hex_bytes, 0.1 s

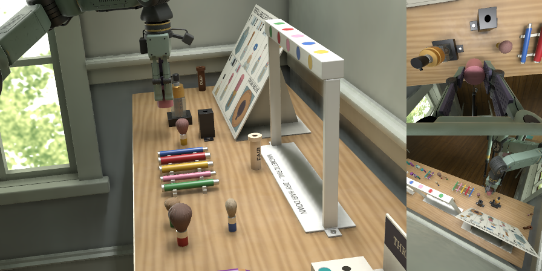R -127 398 1369, 0 100 0, 0 0 -100, 38. Camera 517, -2 36 93, 100 7 0

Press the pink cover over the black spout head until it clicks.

83B74072B800800800C04
